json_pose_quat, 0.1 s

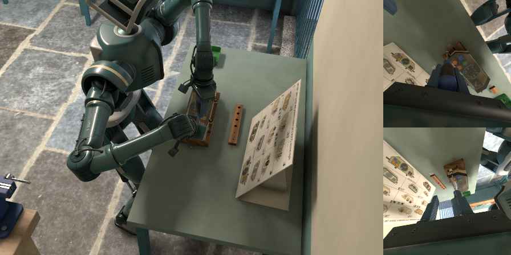R 383 -230 251, 0 67 -74, -100 1 1, 42. L 355 -96 226, -1 0 -100, -70 72 0, 29. Base. Camera 668 -1096 1256, -22 64 -74, 93 35 3
{"right": {"position": [0.383, -0.230, 0.251], "rotation": [0.252, -0.657, 0.664, 0.254], "gripper": 0.042}, "left": {"position": [0.355, -0.096, 0.226], "rotation": [0.003, 0.377, -0.926, 0.000], "gripper": 0.029}, "base": [0.000, 0.000, 0.000]}

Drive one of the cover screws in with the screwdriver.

{"right": {"position": [0.384, -0.229, 0.250]}, "left": {"position": [0.356, -0.096, 0.225], "rotation": [0.003, 0.394, -0.919, 0.000], "gripper": 0.000}}
